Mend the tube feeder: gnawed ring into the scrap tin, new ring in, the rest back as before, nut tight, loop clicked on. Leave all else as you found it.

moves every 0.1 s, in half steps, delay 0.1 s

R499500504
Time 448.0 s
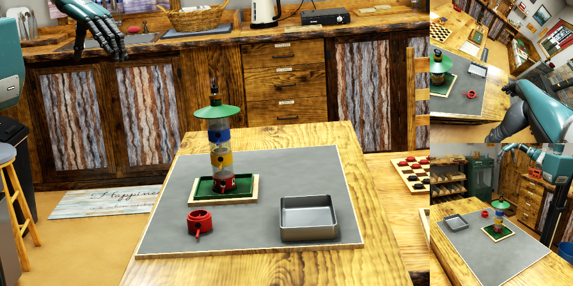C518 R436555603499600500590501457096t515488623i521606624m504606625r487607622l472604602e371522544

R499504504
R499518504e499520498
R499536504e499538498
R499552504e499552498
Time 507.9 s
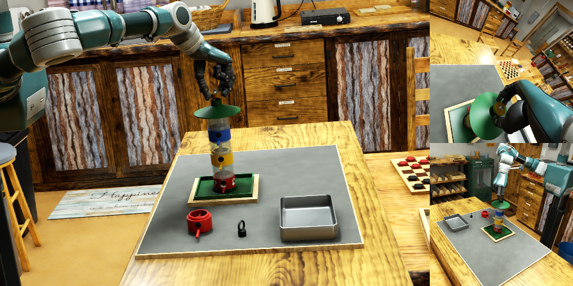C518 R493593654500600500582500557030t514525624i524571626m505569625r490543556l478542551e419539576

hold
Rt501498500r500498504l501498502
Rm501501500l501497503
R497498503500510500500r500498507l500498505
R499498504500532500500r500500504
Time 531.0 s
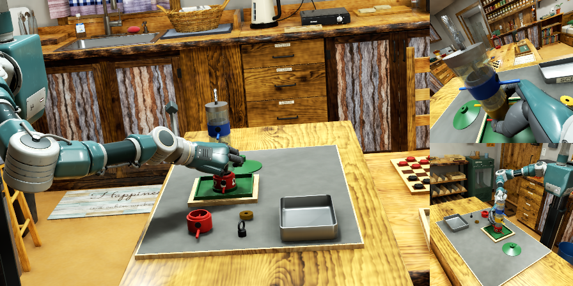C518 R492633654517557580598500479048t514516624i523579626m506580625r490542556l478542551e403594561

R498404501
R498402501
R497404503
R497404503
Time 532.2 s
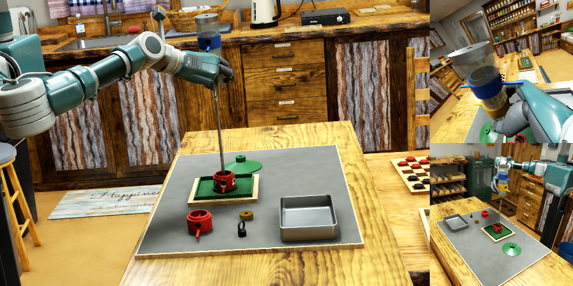C518 R492581656517557580598500479048t515516624i523579626m505580625r490543556l478542551e407568559

R464504577500492500500
R458526592500492500500e540510529
R455542596500490500500
R457554590500490500500
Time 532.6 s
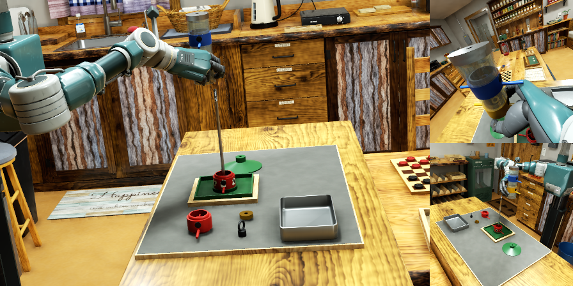C518 R484585672512557581599501485048t515516624i523579626m505580625r490543556l478542551e415569564

R460564585500490500500
R464574579500490500500
R465580574500490500500
R467586568501490498500
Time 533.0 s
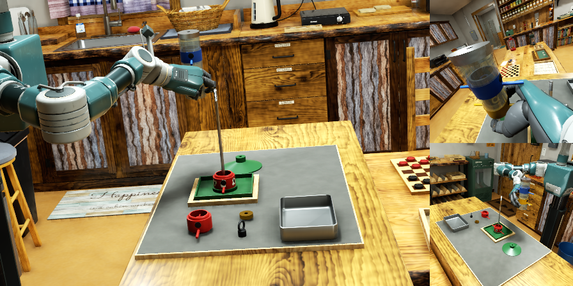C518 R477599688506557582600501492048t515516624i523579626m505580625r490543556l478542551e422580573

R471588562501490498500e517560536
R474592557500490500500e512564539
R475594555500492500500e508566539
R473598555500492500500e502574540
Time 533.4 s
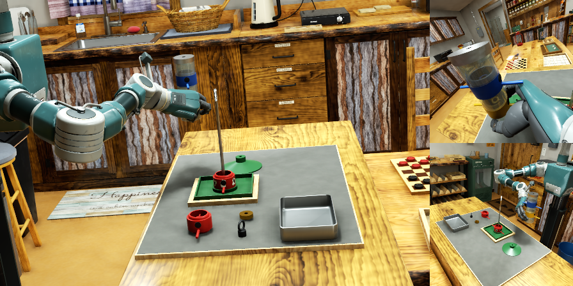C518 R471618700501557582600501499048t515516624i523579626m505580625r490543556l478542551e425593580

R475596553500490500500
R476598549498490499500e486582542
R480598544499492498500e463606544
R484592535e441620542
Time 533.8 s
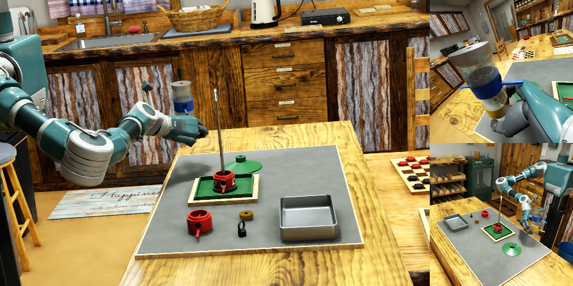C518 R466638710495557582600500505048t515516624i523579626m505580625r490543556l478542551e422611589

R491580518500498500500e435606534
R496560507e446574525
R498540499e463544513
R499520502t501520497i500490499
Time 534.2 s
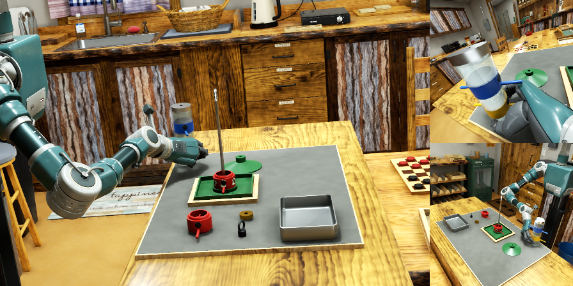C518 R465651712494557582600500506048t515516624i523579626m505580625r490543556l478542551e411627594

R499508502
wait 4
R498502501t500510498i500495499m500495499
Rt499500500i499500500m500499500
Rt500499500i500501500m500501500
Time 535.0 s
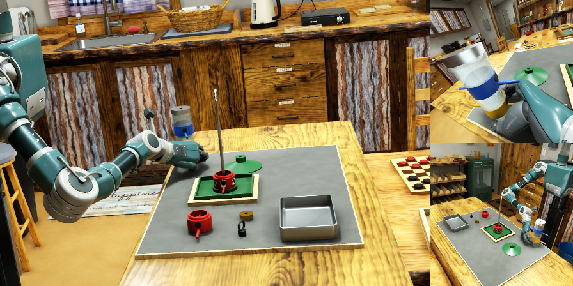C518 R465652712495557582600500506049t515515624i524579626m506580625r490543556l478542551e410628595

Rt500499500i500502500m500502500
Rt500499500i500502500m500503500
Rt500498500i500503500m500503500
Rt500496500i500504500m500503500
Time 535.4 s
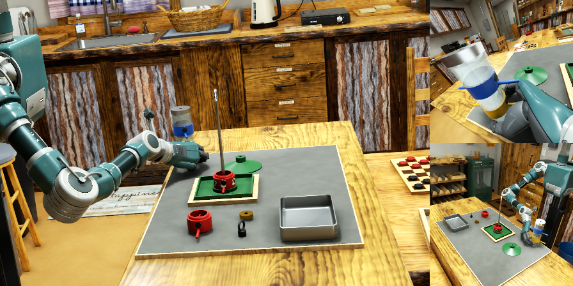C518 R465652712495557582600500506053t515514625i524581626m506582625r490543556l478542551e410628595

Rt500496500i500502500m500501500r500499502l500499501
Rr500498506l501498505
Rt500499500r500499504l500499503
R500498492t500494500i500505500m500505500r501497504l501498504
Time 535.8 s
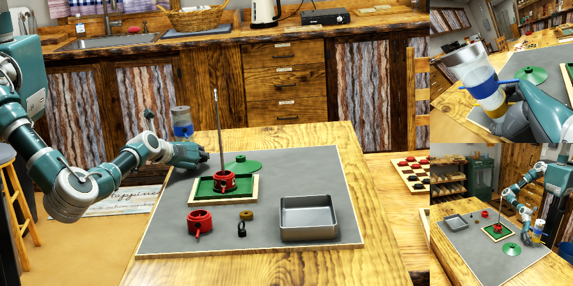C518 R465652712495557582600500506060t515510625i524584626m506584625r490541560l478540554e410628595

R501498473t500494500i500506500m500506500r500498504l501498503e482502481
R501498452e467506468
R500496438r500500502l500500502e462500457
R499486427498504499500t499500500i500499500m501500500r500500502
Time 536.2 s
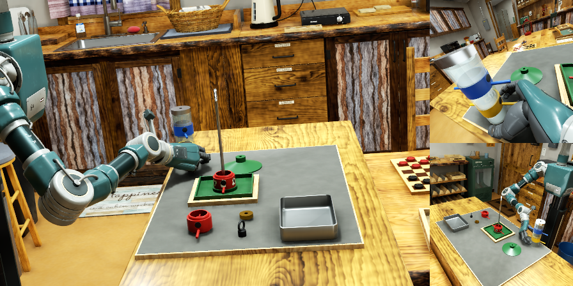C518 R466652705495557582600500506071t515504625i524590626m506590625r490539564l479538558e405628589

R495472420494508500500i500499500
R484464413489514503500t500501500r500501501l501501501
R478460405484520504500r500501501
R480464399480524505500m499500500
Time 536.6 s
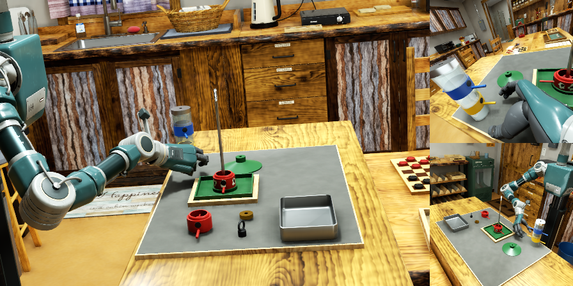C518 R465647688500561579600502499070t515504625i524589626m507590625r490540565l479539559e398623576

R489464397478528504500
R507462398476530506500
R526462404476532506500
R549460412476530506500
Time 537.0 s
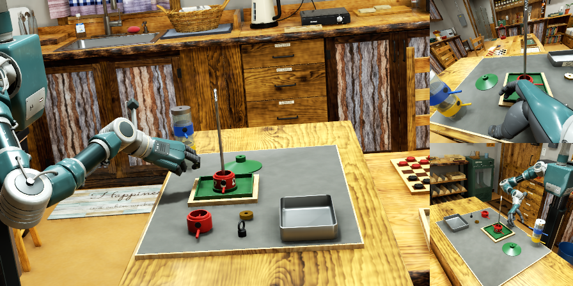C518 R464640666512573568598503479070t515505625i524589626m506590625r490540566l479539559e394614566

R566464425476530506500
R579466437478528506500
R582476450480526505500
R573492468482522504500
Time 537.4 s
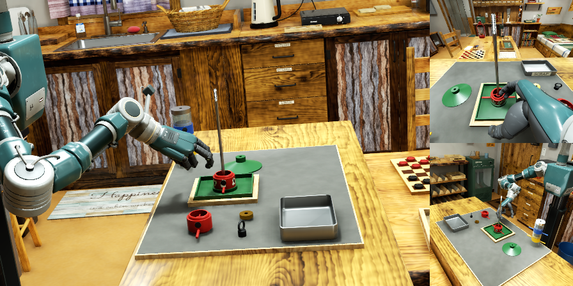C518 R479634650521583552591503459070t515505625i524589626m506590625r490540566l479539559e402609568

R552516491489514501500
R533532509494506500500
R518538517
R510528517
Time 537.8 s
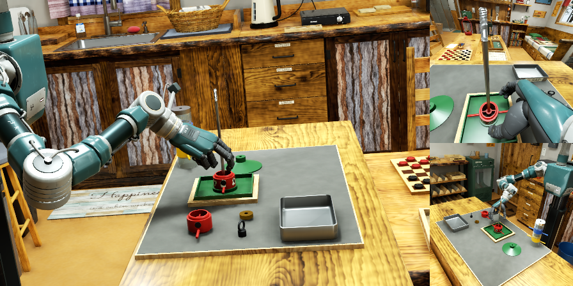C518 R489637648523587544588501452070t515505625i524589626m506590625r490540566l479539559e407611573

R501516511
hold
hold
hold
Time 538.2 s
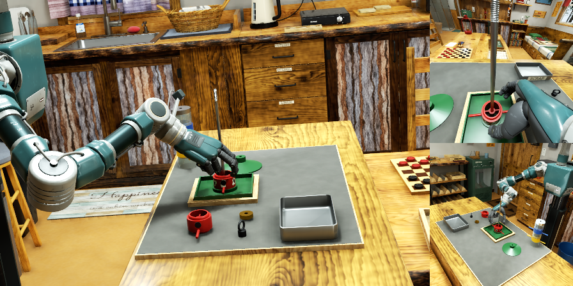C518 R490640650524587544588501452070t515505625i524589626m506590625r490540566l479539559e408612574

hold
R502508507500502500500
R505518512
R507530519
R509536519t500502500i500498500m500497500
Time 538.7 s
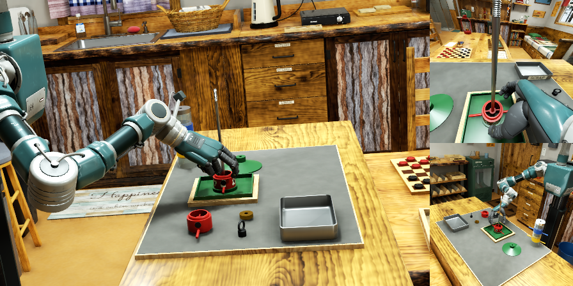C518 R490642651524587544587501451070t515505625i524589626m506590625r490540566l479539559e408613575

R507532519t500507500i500493500m500492500
R505524514t500511500i500489500m500488500
R502512509t500510500i500490500m500490500
Rt500504500i500499500m500498500
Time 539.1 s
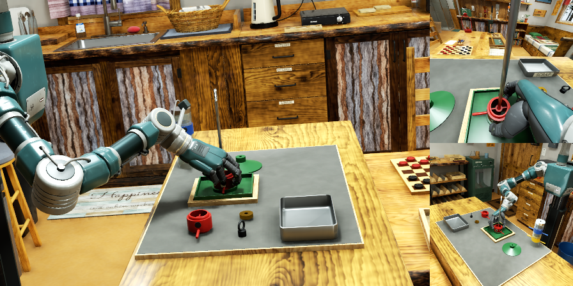C518 R492649654524587544587501451053t515512625i524580626m506580625r490540566l479539559e409616578

Rt500509499i500498499m500497499r500500497l500500498
Rt501516498i499495499m500494498
Ri499494499m500492498r500500497l500500497
Rt501517497i499491499m500489498r500500497
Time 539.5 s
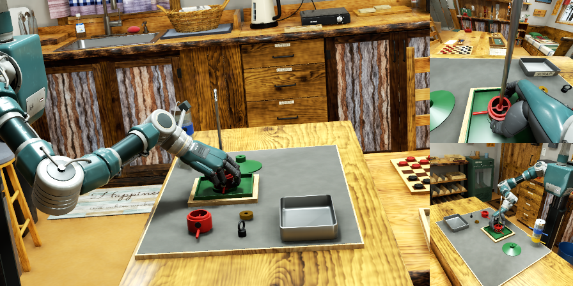C518 R492649654524587544587501451050t515515624i524579625m506580625r490540563l479539557e409616579

Rr500500497l501501498
Rt500517497r500500497l501501498
Rr500500497l500501498
hold
Rr500501497l500500498
hold
Rl500501498
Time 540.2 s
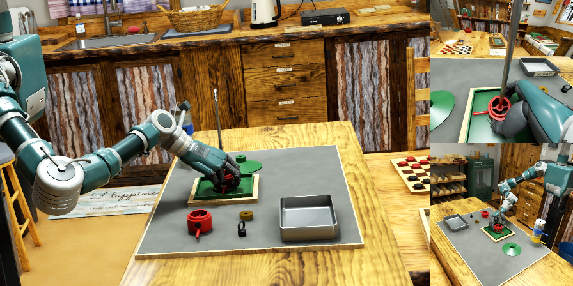C518 R492649654524587544587501451049t515515624i524579625m506579625r490541557l479541553e409616578

R498490501
R498476501r499501499l500501499
R499454502
R499432502
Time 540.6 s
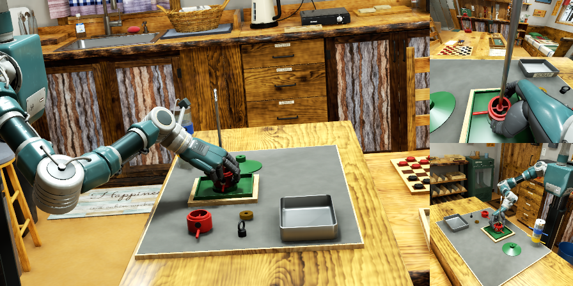C518 R492645654524587544587501451049t515515624i524579625m506579625r490542556l478542551e410614578

R499414502
R498406501
R497402503
R498402501
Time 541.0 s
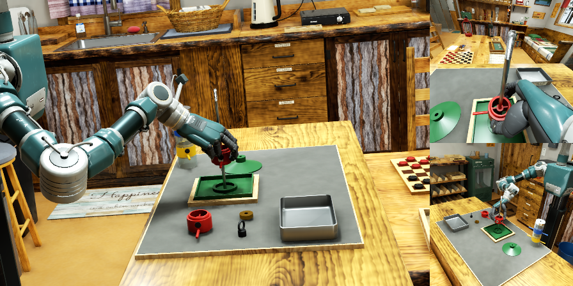C518 R492627654524587544587501451049t515515624i524578625m506579625r490542556l478542551e415607577

R499402504
R499404504
R499402504
R498404501
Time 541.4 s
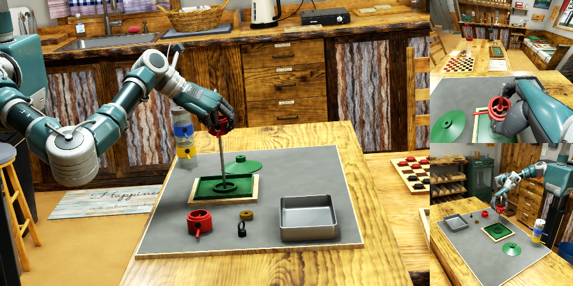C518 R493608654524587544587501451049t515515624i524578625m506579625r490542556l478542551e421598578

R498404501e528456512
R498404501e527456514
R499404502e527454516
R500408500
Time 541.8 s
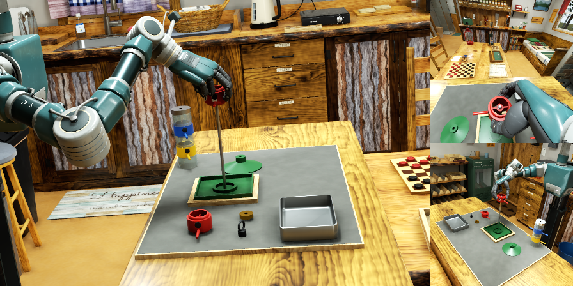C518 R493588654524587544587501451049t515515624i524578625m506579625r490542556l478542551e427589581

R506426493
R516454478
R532492459500502500500
R543526441
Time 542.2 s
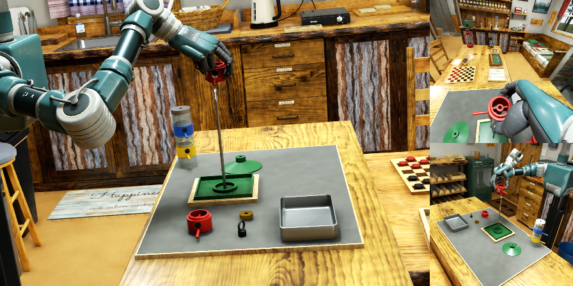C518 R496578649524587544587501451049t515515624i524578625m506579625r490542556l478542551e428583580

R551552433500504500500
R552566429500504500500
R551572433500504500500
R549574433498504499500
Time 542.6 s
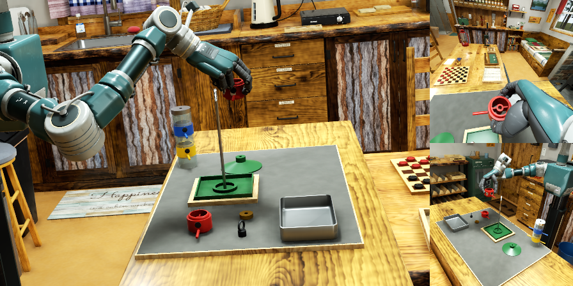C518 R507591635524587543586501449049t515515624i524578625m506579625r490542556l478542551e422588574

R549574433499504498500
R551574433501504498500
R551574433500504500500e486530498
R551572433500504500500
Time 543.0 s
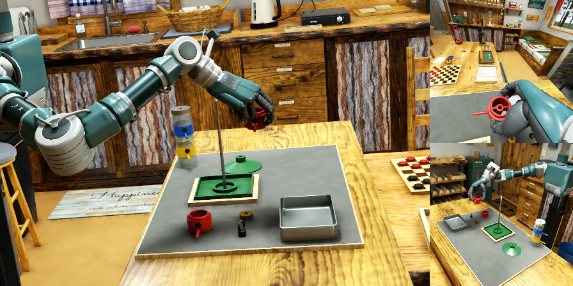C518 R518606621525587543585501447049t515515624i524578625m506579625r490542556l478542551e418593572

R549572435
R549572435499504498500
R549572435499506498500
R548574436
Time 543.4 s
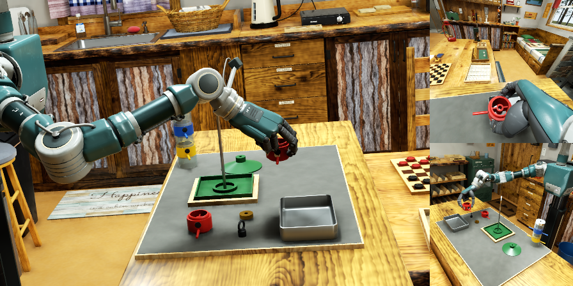C518 R527619609526587542584501445049t515515624i524578625m506579625r490542556l478542551e417596573

R545576440500504500500
R541576447
R531568461
R518552478
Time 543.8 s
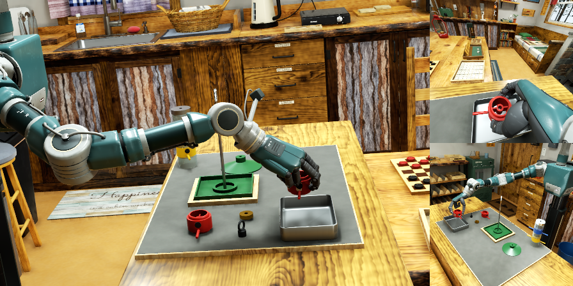C518 R537637596527587542583502444049t515515624i524578625m506579625r490542556l478542551e420600578

R506532491499502498500
hold
hold
R499496504
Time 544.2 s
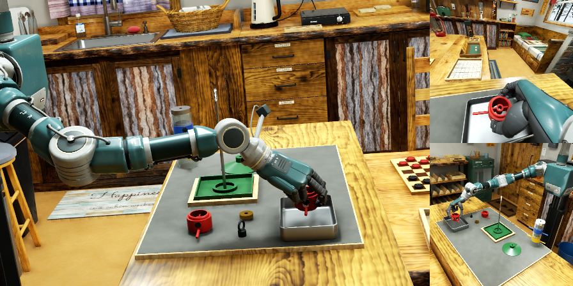C518 R538641594528587541582501443049t515515624i524578625m506579625r490542556l478542551e421601580

hold
hold
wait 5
R496496501
hold
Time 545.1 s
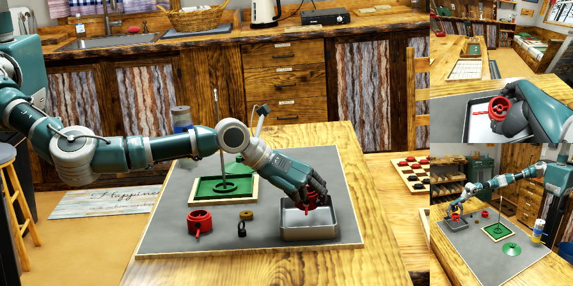C518 R539641594528587541582500443049t515515624i524578625m506579625r490542556l478542551e421601580

hold
hold
R498514506499500504500
R500528508496500505500
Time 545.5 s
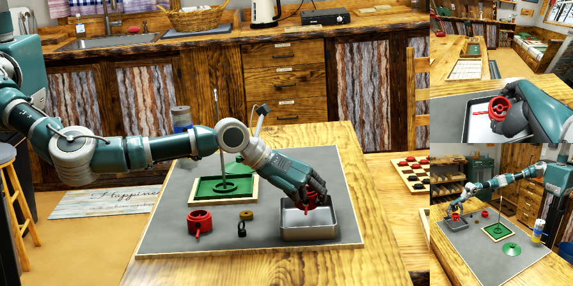C518 R538642594527587541582501443049t515515624i524578625m506579625r490542556l478542551e421601580

R500542508
R497544503498500501500
R495538503
R497522503
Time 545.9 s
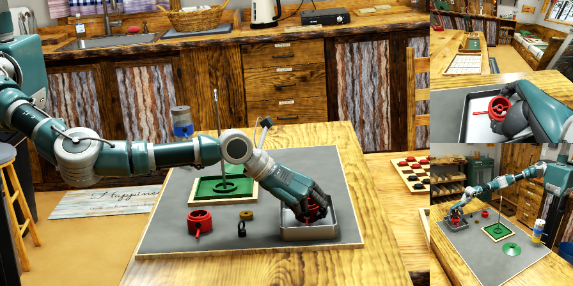C518 R538651595525588540582502443049t515515624i524578625m506579625r490542556l478542551e422603583

hold
R496504501
hold
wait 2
R498498501500500500500
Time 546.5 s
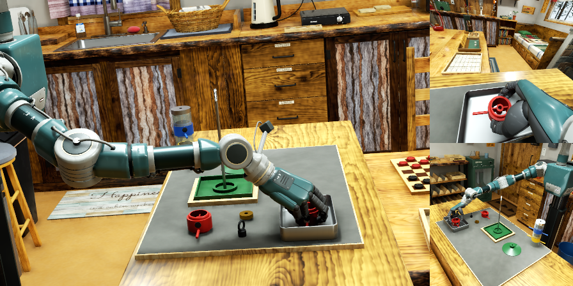C518 R538651595526588540582501443049t515515624i524578625m506579625r490542556l478542551e422604583

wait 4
R497498503
hold
hold
Rt501513499i500495500m500493499r500501500
R497502503t500504500i500499500m500498500
R497504503t500499500i500501500m500501500r500499500
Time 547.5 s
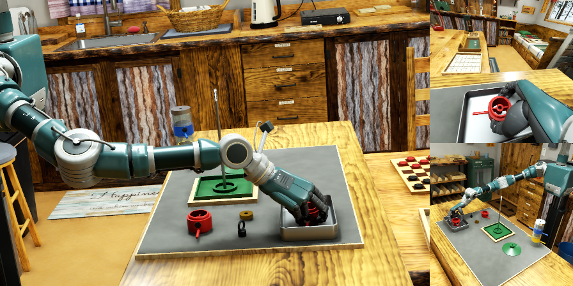C518 R538651595526588540582501443050t515514624i524579625m506579625r490542556l478542551e422604583

Rt500499500i500501500m500501500r500499500
R498504501499500502500t500498500i500502500m500502500
Rt500498500i500503500m500502500
Rt500497500i500503500m500503500
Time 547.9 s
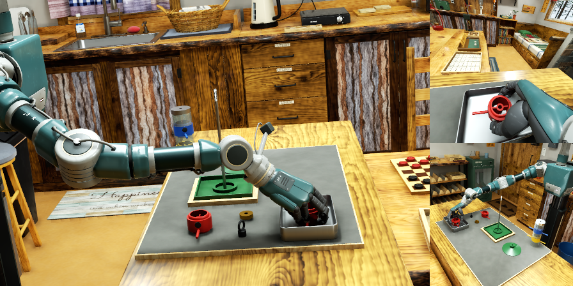C518 R538652595525588540582502443055t515512624i524581625m506582625r490541556l478542551e422604583

Rm500502500r500500501l500500501
Rt500499500r500499504l501498503
Ri500501500l500499503
R496494501t500498500i500503500m500502500r500499507l501498505
R491480495l500500503
